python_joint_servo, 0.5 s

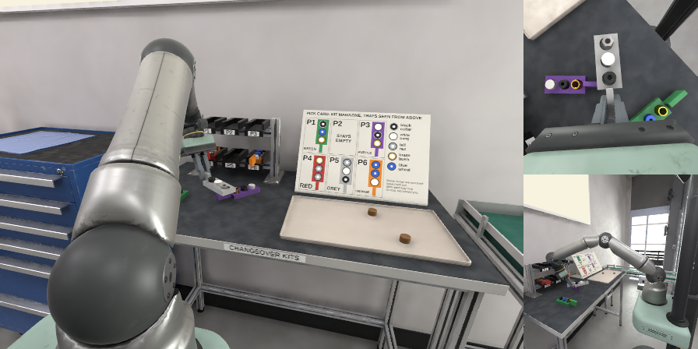R joints -17 51 9 64 -19 88 -27, 601 167 82, -24 -35 -91, -83 56 0, 11. Torso joints 482. Base. Camera -149 -199 385, 91 22 -35, 24 -97 1
arm.servo_j([-0.301, 0.883, 0.149, 1.111, -0.337, 1.541, -0.480])
arm.gripper.move(0.011)
torso.move(0.482)
base.move(0.000, 0.000, 0.000)

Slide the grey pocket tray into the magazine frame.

arm.servo_j([-0.308, 0.807, 0.187, 1.253, -0.480, 1.411, -0.740])
arm.gripper.move(0.000)
